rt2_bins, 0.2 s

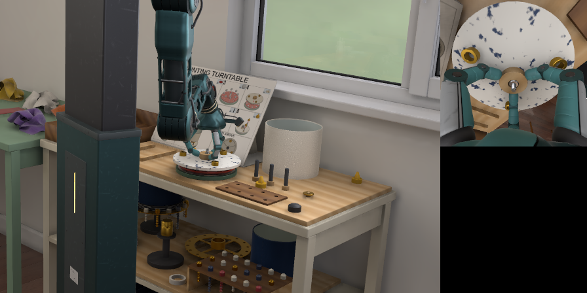R 377 253 843, -1 0 -100, -94 -34 0, 44, tips 0 -31 137, 26 15 137, -27 15 137. Base. Camera -869 -1530 1449, 57 78 -25, 82 -57 6

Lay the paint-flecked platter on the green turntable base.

0 128 128 136 128 128 128 173 128 127 128 130 128 129 126 129 129 128 128 128
